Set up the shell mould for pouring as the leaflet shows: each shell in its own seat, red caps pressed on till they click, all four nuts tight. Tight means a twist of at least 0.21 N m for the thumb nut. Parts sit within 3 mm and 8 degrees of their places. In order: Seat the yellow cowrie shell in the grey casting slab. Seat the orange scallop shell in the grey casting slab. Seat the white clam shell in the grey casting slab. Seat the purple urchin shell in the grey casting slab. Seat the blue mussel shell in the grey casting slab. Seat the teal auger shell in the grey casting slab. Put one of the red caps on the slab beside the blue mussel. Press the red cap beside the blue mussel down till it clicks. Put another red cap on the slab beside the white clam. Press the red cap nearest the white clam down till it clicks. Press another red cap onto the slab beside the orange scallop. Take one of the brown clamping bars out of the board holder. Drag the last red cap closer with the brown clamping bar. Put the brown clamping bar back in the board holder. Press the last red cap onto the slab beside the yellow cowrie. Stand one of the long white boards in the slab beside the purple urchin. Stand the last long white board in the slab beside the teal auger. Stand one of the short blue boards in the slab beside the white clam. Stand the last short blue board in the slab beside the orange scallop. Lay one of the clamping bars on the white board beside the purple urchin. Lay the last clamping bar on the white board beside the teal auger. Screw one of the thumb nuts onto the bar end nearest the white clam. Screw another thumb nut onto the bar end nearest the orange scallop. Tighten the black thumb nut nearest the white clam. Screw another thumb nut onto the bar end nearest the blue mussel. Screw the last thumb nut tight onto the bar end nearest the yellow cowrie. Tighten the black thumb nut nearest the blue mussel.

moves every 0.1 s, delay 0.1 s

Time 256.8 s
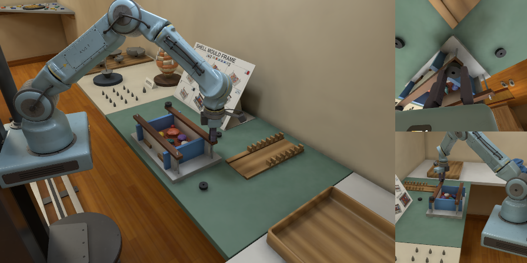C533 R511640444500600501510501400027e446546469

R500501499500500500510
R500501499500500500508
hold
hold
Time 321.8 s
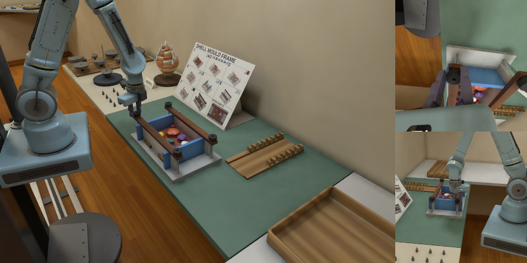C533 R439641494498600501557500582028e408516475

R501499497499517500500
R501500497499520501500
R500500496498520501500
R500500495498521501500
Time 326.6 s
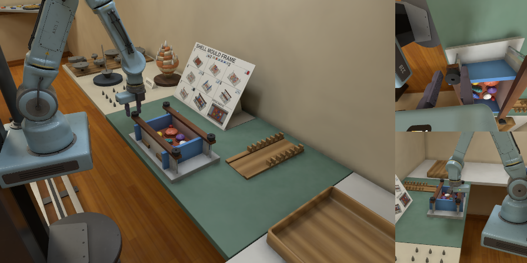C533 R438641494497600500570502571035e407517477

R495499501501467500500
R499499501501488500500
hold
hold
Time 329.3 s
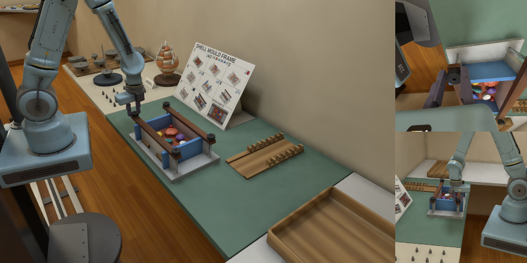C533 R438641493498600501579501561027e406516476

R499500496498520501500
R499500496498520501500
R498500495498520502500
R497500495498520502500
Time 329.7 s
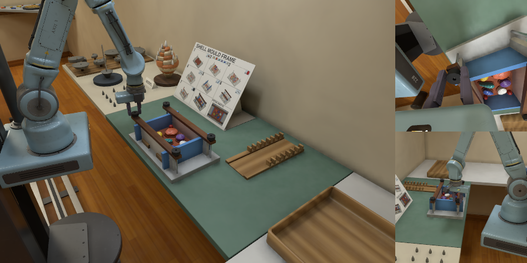C533 R439641493498600501593501536027e406516478

R496500495498521502500
R495500495498521502500
R495500495498520502500
R494500495498520503500
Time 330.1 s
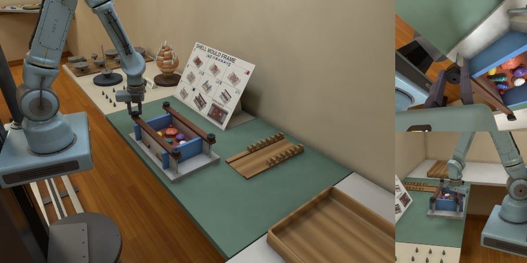C533 R440641492499600501600501506027e405517480

R493500495499520503500
R492500495499520503500
R491500495498520503500
R490500495498520503500
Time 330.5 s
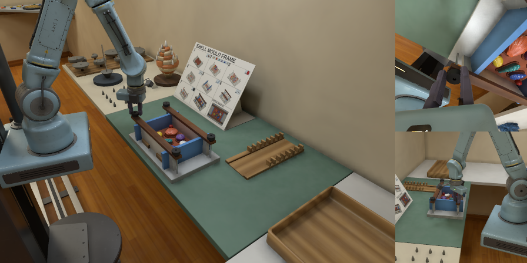C533 R441641491500600501597501477027e404517482

R489500495499520503500
R489500496499520503500
R490500497499520503500
R490500498499520504500
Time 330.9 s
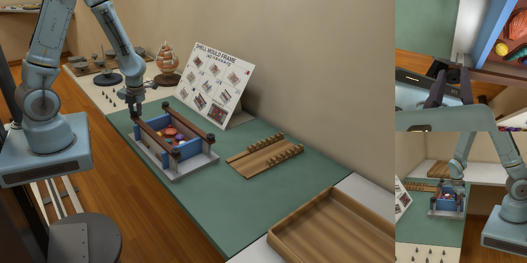C533 R440641489500600501586500450027e403517484

R490500499499520504500
R489500499499520503500
R488500500500520503500e498499502
R488500500500520503500e498499502
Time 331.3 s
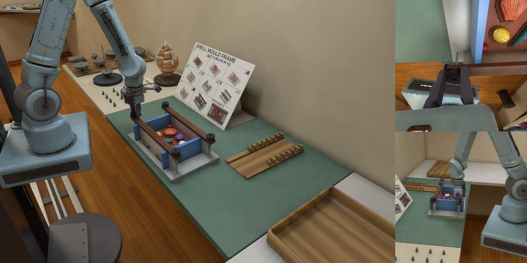C533 R440641488500600500568500427027e402517486

R487500501500520503500e496500504
R487500502499520503500e495500505
R486500502499519504500e495500506
R486500503500519504500e495501507
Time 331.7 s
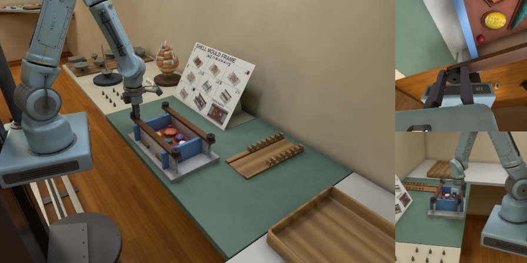C533 R439641487500600500543500410027e401517487

R485500504500520503500e494500507
R485500505500518503500
R487500505501511503500
hold
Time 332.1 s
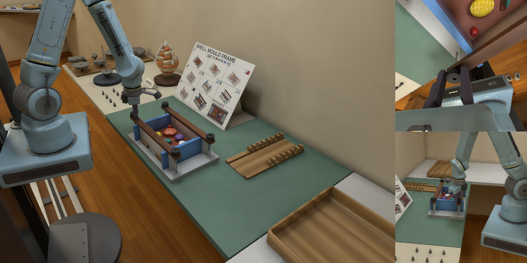C533 R438641486500600499515500401027e399517490

R490501506501500503500
hold
hold
R490501507501499503510
R491501508501495502509
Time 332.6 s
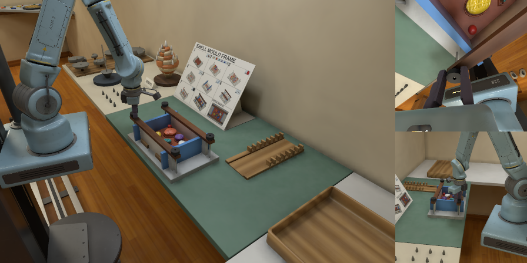C533 R438641486500600500512500401027e399517490

R494501507502475502500
R501501508503454502500
R504501510503443501500
R507501513503441500500
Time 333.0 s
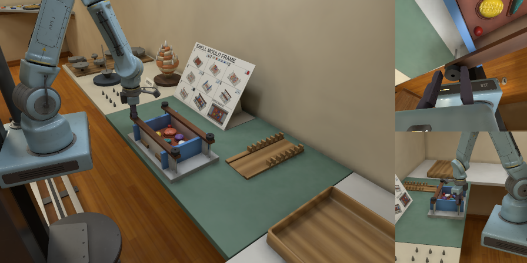C533 R437641486498600499545500411036e401517487

R506500514503441500500
R502500514503442501500
R499500511503442501500
R498500510503442500500
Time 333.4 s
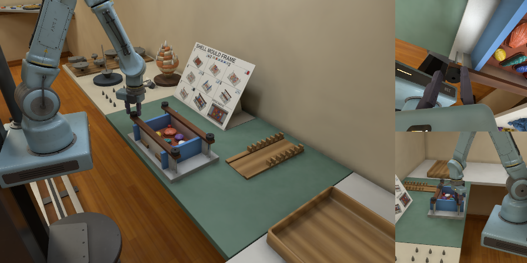C533 R439641490498600500598502478036e404517483

R498500509503443500500
R497500507502442500500e507500485
R495500505502442500500e506499485
R493499503502446499464e503499487
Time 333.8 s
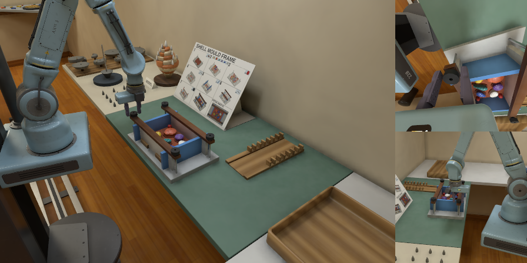C533 R438641494497600501579502561036e407517477

R495499502501467499500
hold
R502500502500499500500
R503500504
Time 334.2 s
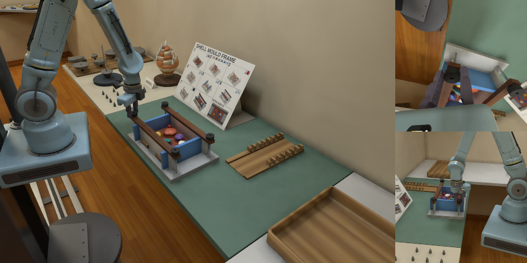C533 R436641494497600500539501592031e407516473

hold
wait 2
R500500501500500500500
hold
hold
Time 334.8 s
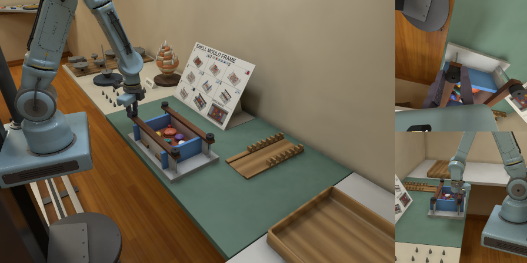C533 R435641493497600500538501592029e407516473

hold
R500500500500500500500
hold
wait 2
R500500500500501500513
